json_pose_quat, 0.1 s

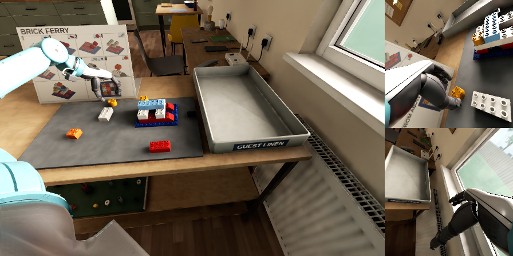R 465 -115 350, 0 0 -100, 100 0 0, 96, tips 15 -12 123, 21 106 124, 4 106 125. L 461 640 58, 0 0 -100, -100 9 0, 53, tips 15 -13 125, 21 -81 125, 4 -81 125. Base. Camera 196 46 426, 58 40 -71, 56 -83 0
{"right": {"position": [0.465, -0.115, 0.350], "rotation": [0.000, -0.707, -0.707, 0.000], "gripper": 0.096, "thumb": [0.015, -0.012, 0.123], "index": [0.021, 0.106, 0.124], "middle": [0.004, 0.106, 0.125]}, "left": {"position": [0.461, 0.640, 0.058], "rotation": [0.001, -0.674, 0.739, -0.002], "gripper": 0.053, "thumb": [0.015, -0.013, 0.125], "index": [0.021, -0.081, 0.125], "middle": [0.004, -0.081, 0.125]}, "base": [0.000, 0.000, 0.000]}

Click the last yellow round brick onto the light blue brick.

{"left": {"position": [0.460, 0.639, 0.045], "gripper": 0.043, "thumb": [0.015, -0.019, 0.125], "index": [0.021, -0.076, 0.125], "middle": [0.004, -0.076, 0.125]}}
